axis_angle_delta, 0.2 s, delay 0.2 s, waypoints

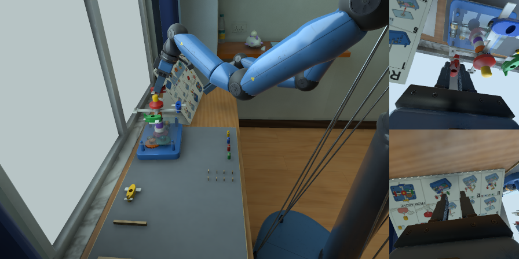R 647 -237 967, 68 33 -66, -44 90 0, 30. L 707 83 1101, 38 20 -90, -44 90 1, 22. Base. Camera 132 819 1502, 41 -73 -55, -88 -47 -4

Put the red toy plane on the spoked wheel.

right position: 0.0 0.1 0.0
left position: 0.4 -0.8 -1.9; rotation: -0.56 -0.17 0.81 1.2; gripper: 0.0
base: 0.0 0.0 0.0
